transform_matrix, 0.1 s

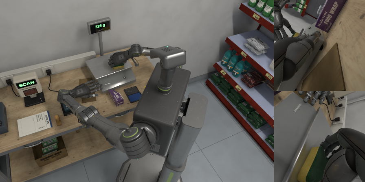R 514 -506 1030, 33 -44 -83, 76 64 -4, 78, tips 16 8 148, 25 104 149, 5 103 149, -15 96 145, -33 99 130. L 641 -221 910, 12 -53 -84, 68 66 -31, 35, tips 66 -123 89, 32 -171 115, 5 -182 122, -21 -171 118, -47 -146 102. Camera -30 691 2230, 19 -63 -76, -94 -35 5
right matrix: -0.553 0.764 0.332 0.514 0.624 0.644 -0.442 -0.506 -0.552 -0.037 -0.833 1.030; gripper: 0.078; thumb: 0.016 0.008 0.148; index: 0.025 0.104 0.149; middle: 0.005 0.103 0.149; ring: -0.015 0.096 0.145; little: -0.033 0.099 0.130
left matrix: -0.720 0.683 0.124 0.641 0.535 0.660 -0.528 -0.221 -0.443 -0.314 -0.840 0.910; gripper: 0.035; thumb: 0.066 -0.123 0.089; index: 0.032 -0.171 0.115; middle: 0.005 -0.182 0.122; ring: -0.021 -0.171 0.118; little: -0.047 -0.146 0.102

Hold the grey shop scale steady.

right matrix: -0.556 0.764 0.328 0.498 0.627 0.644 -0.438 -0.488 -0.546 -0.038 -0.837 1.038; gripper: 0.063; thumb: 0.018 0.013 0.148; index: 0.025 0.102 0.149; middle: 0.005 0.101 0.149
left matrix: -0.724 0.676 0.137 0.643 0.536 0.677 -0.504 -0.221 -0.433 -0.292 -0.853 0.905; gripper: 0.033; thumb: 0.066 -0.123 0.090; middle: 0.005 -0.177 0.127; ring: -0.021 -0.169 0.120
